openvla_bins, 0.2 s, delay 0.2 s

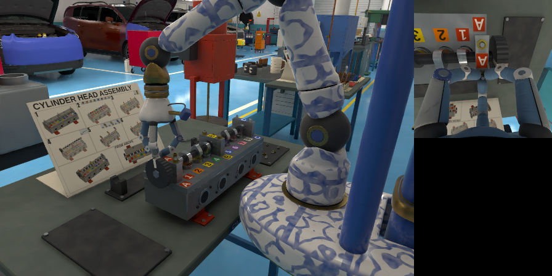R -123 45 775, -1 97 23, -91 9 -41, 9, tips 0 -13 133, 12 5 132, -10 5 131. Base. Camera 507, 2 -93 -37

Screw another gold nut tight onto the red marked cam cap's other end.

128 128 128 128 210 148 0 128 128 128 128 128 128 128 128 128 128 128 128
